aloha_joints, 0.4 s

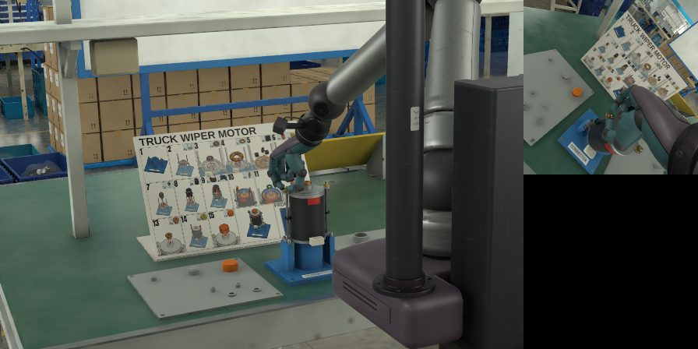R joints 36 32 48 110 -54 16 31, 561 63 177, 0 -1 -100, 96 29 0, 6, tips 18 32 107, 18 63 108, 6 43 74, -10 40 66, -21 39 59. Torso joints 696. Base. Camera -1074 771 662, 90 -36 -24, -38 -93 -3
[0.629, 0.559, 0.839, 1.915, -0.943, 0.286, 0.543, 0.06, 0.018, 0.032, 0.107, 0.018, 0.063, 0.108, 0.006, 0.043, 0.074, -0.010, 0.040, 0.066, -0.021, 0.039, 0.059, 0.696, 0.000, 0.000, 0.000]

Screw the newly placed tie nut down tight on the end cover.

[0.949, 1.051, 1.359, 1.744, -0.855, 0.667, -0.356, 0.06, 0.017, 0.032, 0.107, 0.018, 0.062, 0.108, 0.006, 0.043, 0.074, -0.010, 0.040, 0.066, -0.021, 0.039, 0.059, 0.695, 0.000, 0.000, 0.000]
